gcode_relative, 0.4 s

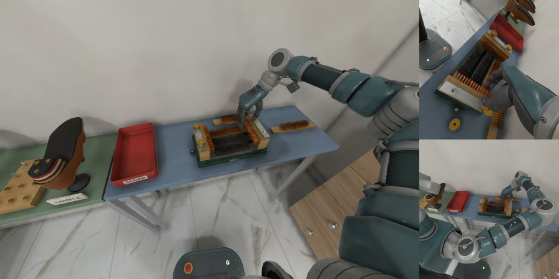R 565 -225 916, 2 -14 -99, -12 98 -14, 27, tips 17 28 123, 24 70 125, 6 70 125, -10 40 66, -22 39 60. Base. Camera 131 -12 1298, 66 -7 -75, -11 -99 0

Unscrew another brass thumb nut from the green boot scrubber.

G91 G1 X19.7 Y-27.5 Z1.1 A7.8 B0.9 C0.2 S33.4
M100 (thumb) -0.8 -3.1 -0.1
M100 (base) -0.1 -0.1 0.0
